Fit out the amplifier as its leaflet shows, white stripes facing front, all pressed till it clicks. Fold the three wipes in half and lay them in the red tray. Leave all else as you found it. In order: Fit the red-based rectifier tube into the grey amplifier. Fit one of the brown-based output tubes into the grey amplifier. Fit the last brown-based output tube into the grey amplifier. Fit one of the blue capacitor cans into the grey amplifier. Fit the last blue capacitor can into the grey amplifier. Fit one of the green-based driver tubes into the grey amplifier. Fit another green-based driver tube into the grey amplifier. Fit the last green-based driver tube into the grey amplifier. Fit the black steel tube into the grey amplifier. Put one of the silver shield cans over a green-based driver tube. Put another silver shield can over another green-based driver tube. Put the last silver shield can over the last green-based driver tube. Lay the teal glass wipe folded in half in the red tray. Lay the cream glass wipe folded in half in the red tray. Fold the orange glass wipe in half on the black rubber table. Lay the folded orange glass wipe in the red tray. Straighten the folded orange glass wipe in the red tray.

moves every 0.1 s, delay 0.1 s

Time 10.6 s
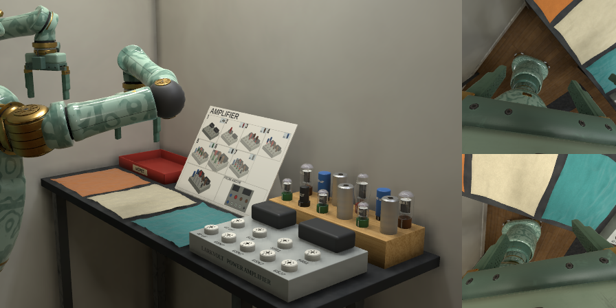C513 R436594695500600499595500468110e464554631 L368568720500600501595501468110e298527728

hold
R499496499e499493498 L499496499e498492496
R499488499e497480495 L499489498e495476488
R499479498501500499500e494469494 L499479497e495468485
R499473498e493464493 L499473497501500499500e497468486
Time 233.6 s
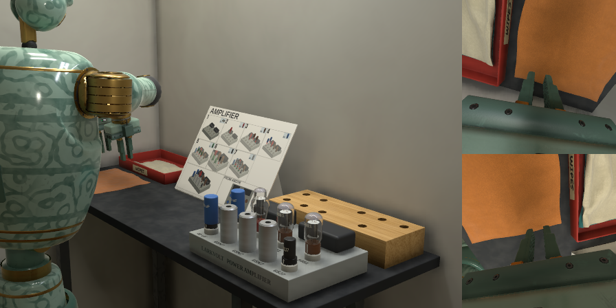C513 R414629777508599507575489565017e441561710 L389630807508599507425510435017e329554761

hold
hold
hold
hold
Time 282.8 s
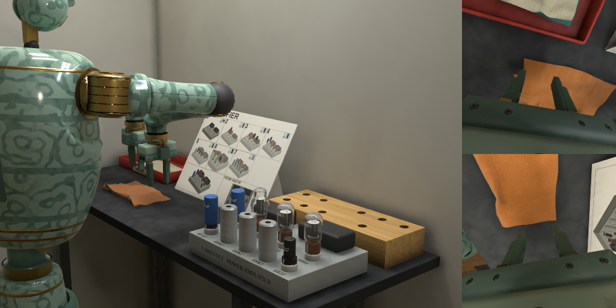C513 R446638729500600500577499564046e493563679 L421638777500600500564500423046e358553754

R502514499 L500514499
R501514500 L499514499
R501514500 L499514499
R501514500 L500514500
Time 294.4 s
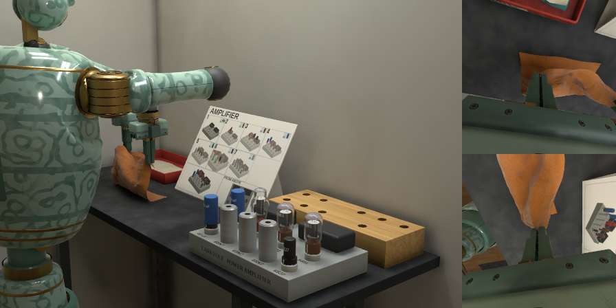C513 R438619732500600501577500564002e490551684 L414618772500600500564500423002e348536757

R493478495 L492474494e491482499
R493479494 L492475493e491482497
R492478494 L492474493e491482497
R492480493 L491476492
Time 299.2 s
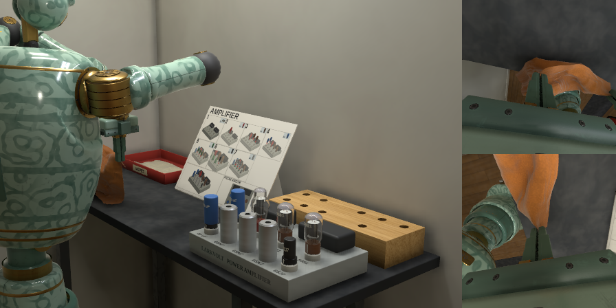C513 R420616717500600500577500564002e484544690 L395609756500600500563500423002e330523757

R509511507 L511512508
R509510506 L511512508
R509510507 L510512508
R509511507 L511512509
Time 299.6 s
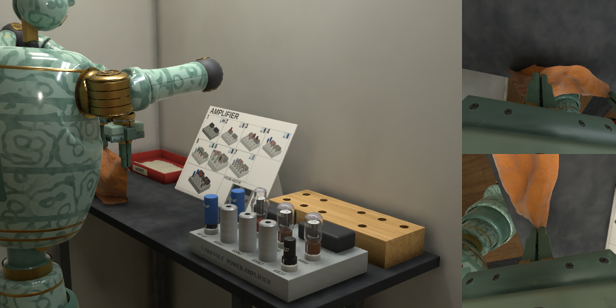C513 R423621720500600500577500564002e486548689 L399615759500600500563500423002e334528758

R509511507 L511512509
R509510507 L511511509
R509510506 L510512508
R509510506 L510512508
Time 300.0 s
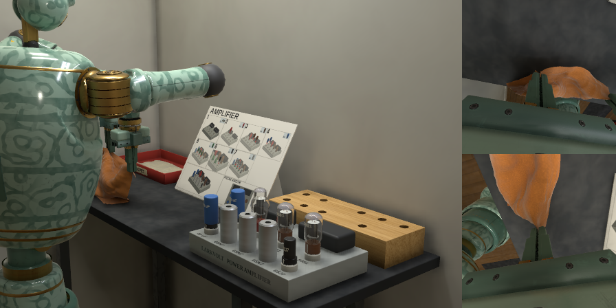C513 R427625723500600500577500564002e487551688 L404620763500600500563500423002e339533759

R509511507e501513498 L511512508
R509511507 L511512508
R509510507 L511512509
R508510507 L511512508
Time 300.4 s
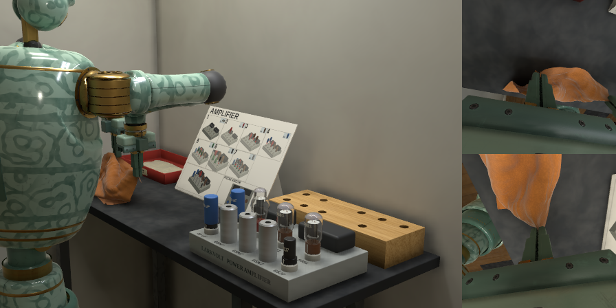C513 R430630726500600500577500564002e488555687 L407625766499600500563500423002e343537759

R508510507 L510512508
R509510507 L510512508501500499500
R510510507 L511513509501500498500
R509511507 L511513509501500498500
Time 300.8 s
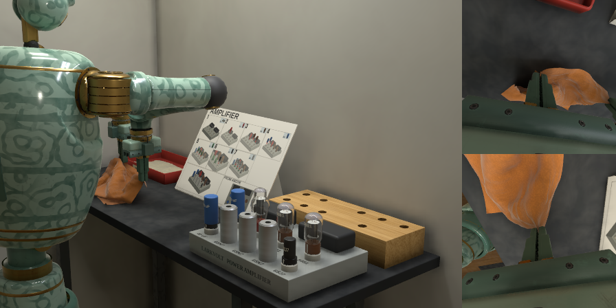C513 R435635729500600500577500564002e488559686 L412631770500600500563500423002e348544758

R508511507 L511513509
R508510507 L511512508501500499500
R509510507 L511512508502500498500
R509510507 L510513508
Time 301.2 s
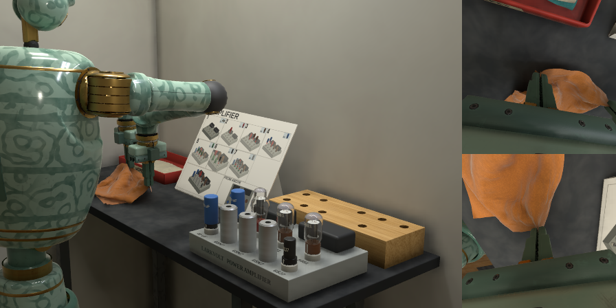C513 R438639732500600500577500564002e488562685 L416636774501600501563500423002e352549757

R509510507 L510513508
R508510507 L511512509501500499500
R509510507 L511512508502500498500
R509510507 L511513509
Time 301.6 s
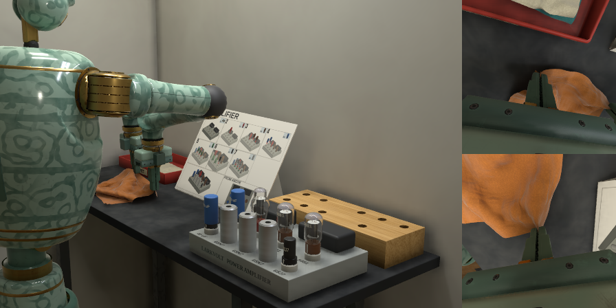C513 R442644736500600500577500564002e488565685 L421642778503600502563500423002e357557754

R509509508 L511512509502500498500
R508507508 L510511508502500498500
R508506506 L509510507502500498500
R506505505 L507507505
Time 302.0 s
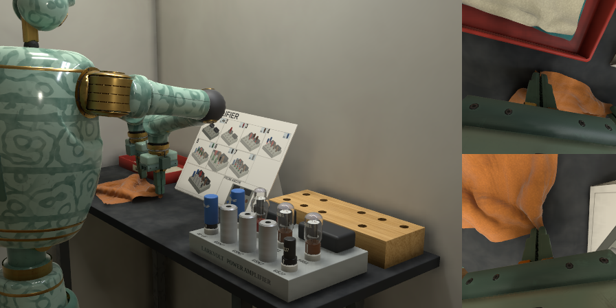C513 R446648739500600500577500564002e487568685 L426647781505600505563500423002e362563751

R504503503 L504505503501500499500
R502501502 L502502501
hold
hold
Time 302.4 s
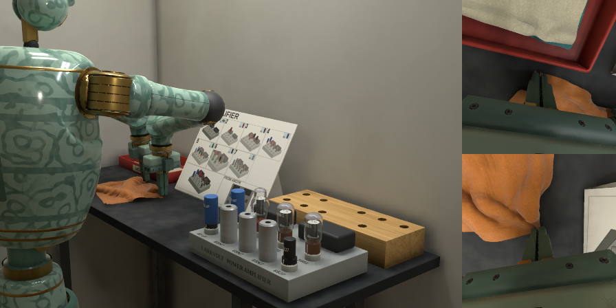C513 R447649741500600500577500564002e487568685 L427649782507600506563500423002e364565750

L500500500
hold
hold
R502501500 L500499500
R505501501
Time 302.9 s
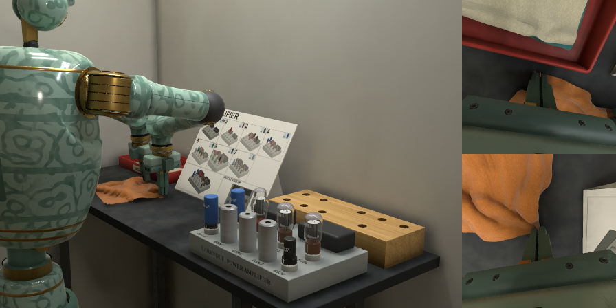C513 R447649741500600500577500564002e487568685 L427649782507600506563500423002e364565749

R507501502 L501500500
R509501502
R509501503 L500500500
R509500504 L500500500
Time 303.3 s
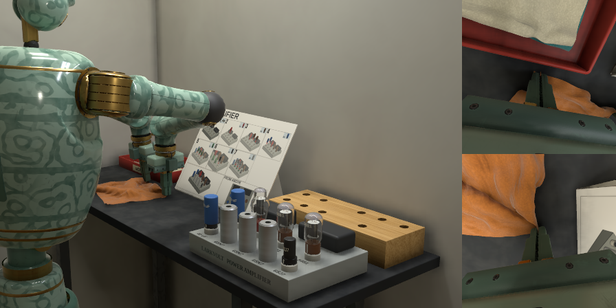C513 R450649742500600500577500564002e487569685 L428649783507600506563500423002e364566749

R507499503
R506499502 L501500500
hold
R501500500 L500500500
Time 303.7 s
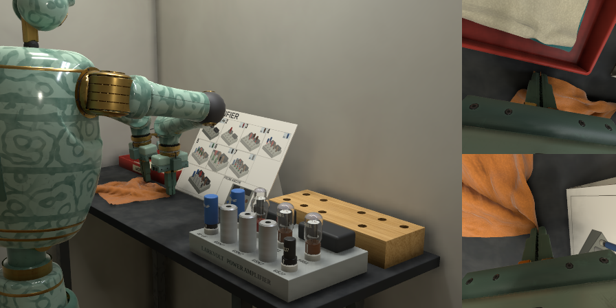C513 R453649743500600500577500564002e487569685 L428649783507600506563500423002e365566749

R500500500
hold
L500500499500500500540
L500500499500500500540
L500499499500500500540
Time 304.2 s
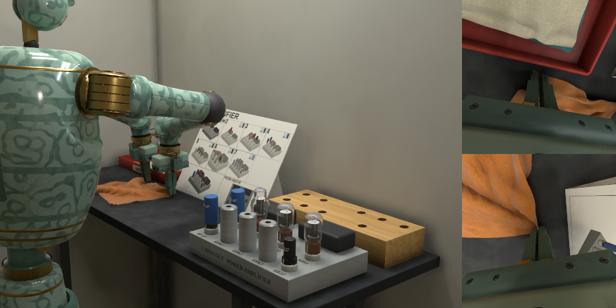C513 R453649743500600500577500564002e487569685 L428650783507600506563500423036e365566749

L499499500500500500511
hold
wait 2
R501500499 L499498501
R502500499 L498496502
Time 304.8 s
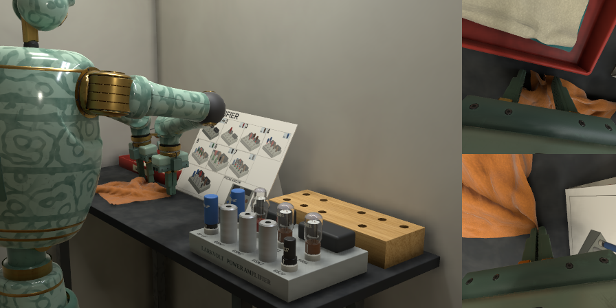C513 R453649743500600500577500564002e487569685 L428649783507600506563500423047e365566749

R503499498 L496492502
R504499498 L496488501499500501500
R505500497 L496486500e497487504
R506500497 L497486499499500501500
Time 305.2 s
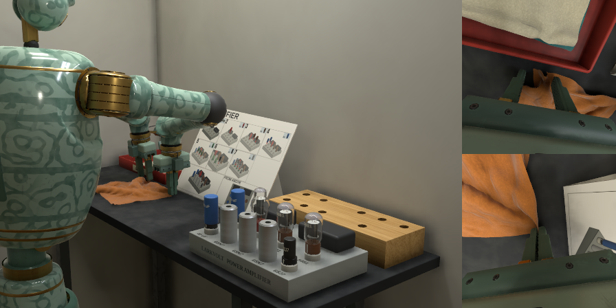C513 R455649743500600500577500563002e488569684 L426647784506600505563500423047e363564750

R506500497 L496486499499500501500
R505500497 L496487499
R504500498 L497489499499500501500
L498492499
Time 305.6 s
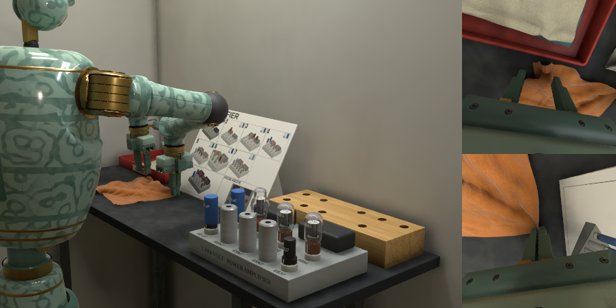C513 R457649742500600500577500564002e489569682 L425641784505600504563500423047e361559752

R501500499
L499498500
hold
hold
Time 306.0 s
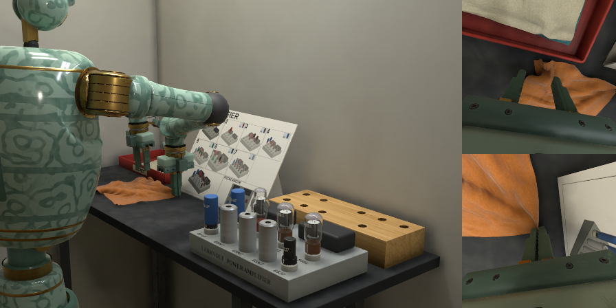C513 R458649742500600500577500564002e489569682 L424639784504600503563500423047e361558752

L499498499500503500500
L497497498500506501500
L495495498500510501500
L494494498500513501500
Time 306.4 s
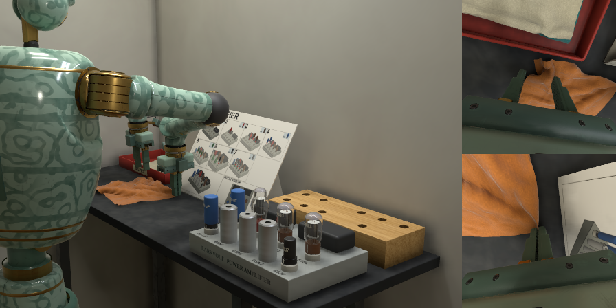C513 R458649741500600500577500564002e489569682 L424639783504600503560500420047e360558753

L493493498500515501500
L493492497500516501500
L492492497499517502500
L492492497499518502500
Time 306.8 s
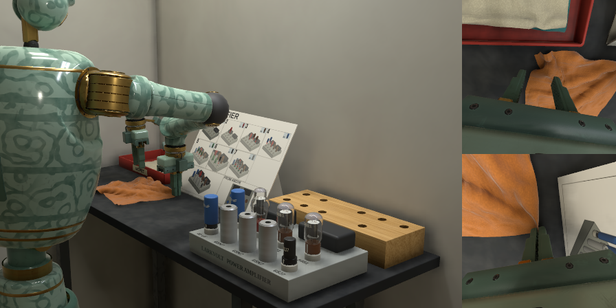C513 R458649742500600500577500564002e489569682 L421636782503600502540501408047e356555755

L492493497500517501500
L492492498500517501500e493492504
L492493497500517501500
L492495496500517501500
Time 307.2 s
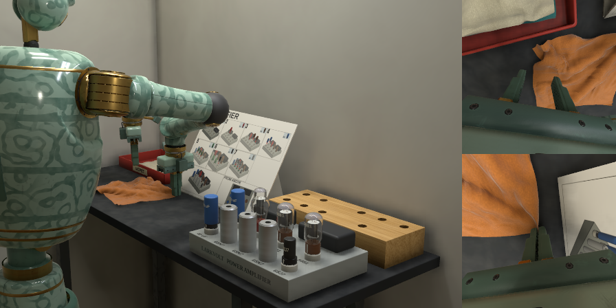C513 R457649742500600500577500564002e489569682 L418633781501600501515500401047e353553757

L492496496500517501500
L493496496500517501500
L493497496500517500500
L493498495500518500500
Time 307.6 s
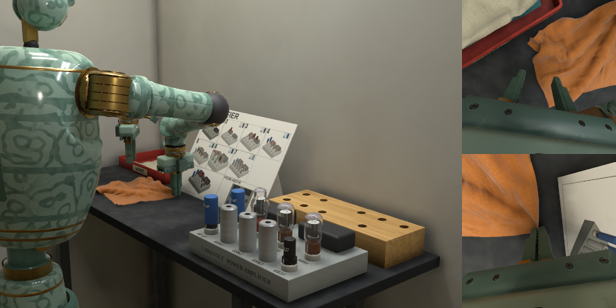C513 R458649742500600500577500564002e489569682 L415631780500600500494500400047e350552758

L492498496500517500500
L493498496500517500500
L493498496500517500500
L493498495500518500500
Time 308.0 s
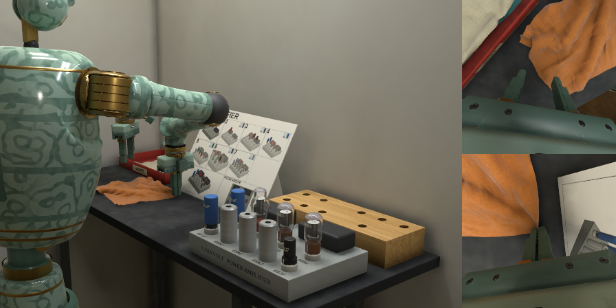C513 R458649742500600500577500564002e489569682 L412631779500600500469500405047e346553759

L492498495500517500500
L493498496500517500500e492497502
L493498496500517500500
L493498496500517500500
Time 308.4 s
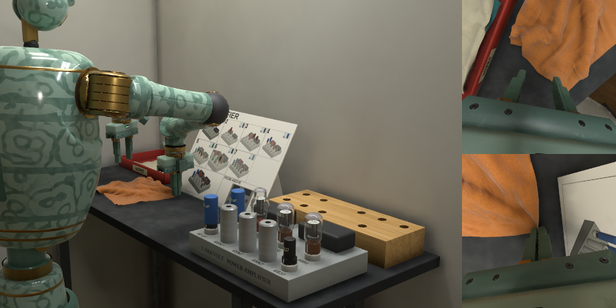C513 R458649742500600500577500564002e489569682 L409630777500600500443500418047e341552761

L493498495500516500500
L494498496500515500500
L495498497501512500500
L496499497500508500500
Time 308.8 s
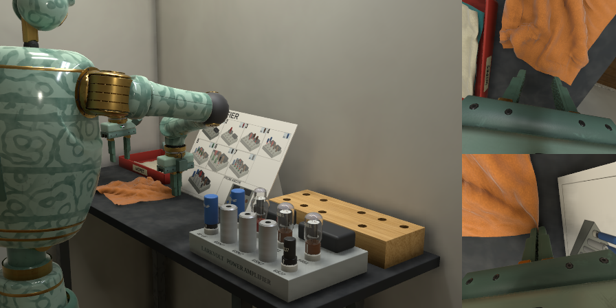C513 R458649742500600500577500564002e489569682 L407629775500600500428500431047e339553761

L498499498500504500500
hold
hold
R500498499500500500540
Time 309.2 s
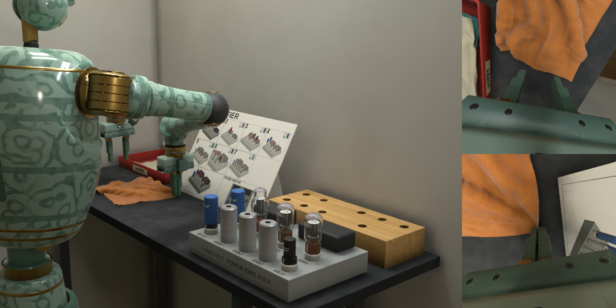C513 R458649742500600500577500564002e489569682 L406629775500600500423500436047e337553762

R499496499500500500540
R498493500500500500540
R497489500500500500511
R495486499
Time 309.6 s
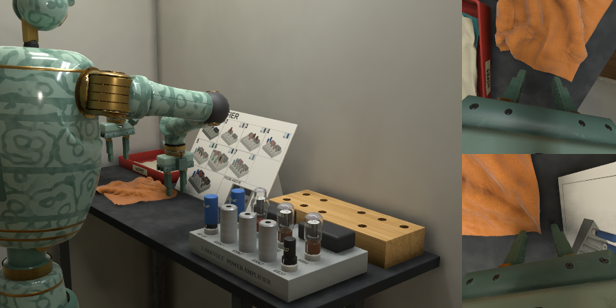C513 R457648741500600500577500564043e490568682 L406629775500600500423500436047e337553762

R493484499
R491482498
R488480498
R487480498
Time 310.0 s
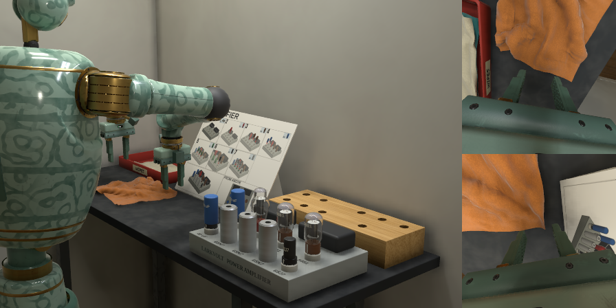C513 R454641741500600500577500563046e490563683 L406629775500600500423500436047e337553762

R486482497
R483486496
R481490495
R480493494
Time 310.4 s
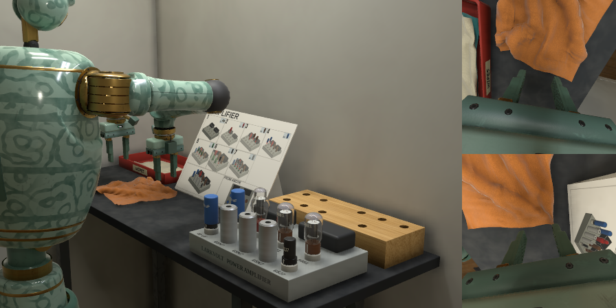C513 R449634740500600500577500563046e490560684 L406629775500600500423500436047e337553762

R482495494
R486496495
R488497496
R491498497
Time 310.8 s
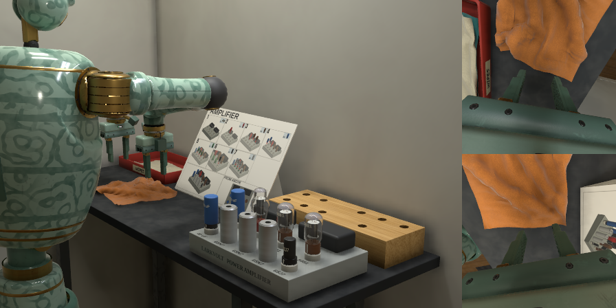C513 R441632738500600500577500564046e488558686 L406629775500600500423500436047e337553762

R493499497
R496499498
hold
hold
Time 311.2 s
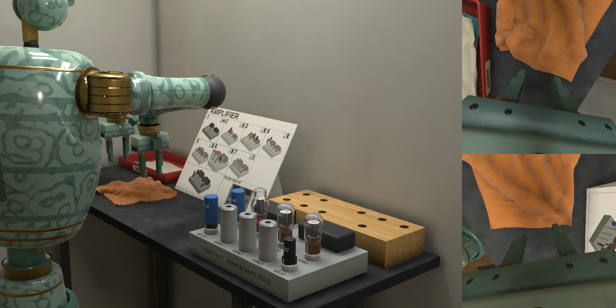C513 R439632737500600500577500564046e487558687 L406629775500600500423500436047e337553762

R500502500500501500500 L501502500500501500500
R500505501500502500500 L502505499
R500509502500504500500 L504509498500502500500
R500511502500505500500 L506512497500502500500
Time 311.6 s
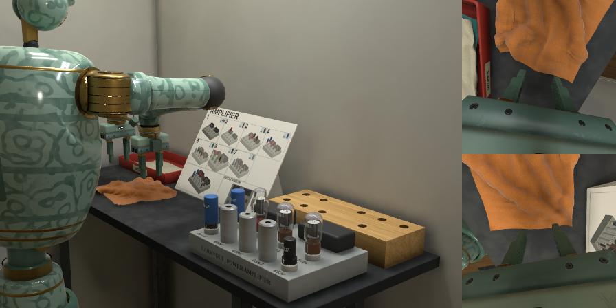C513 R439633737500600500578500562046e487558687 L407631774500600500422500437047e338554761

R499512502500505500500 L507513497500503500500
R500512502500505500500 L507513497500503500500
R499511502501505500500 L506513498500503500500
R500511502501505500500 L506513497
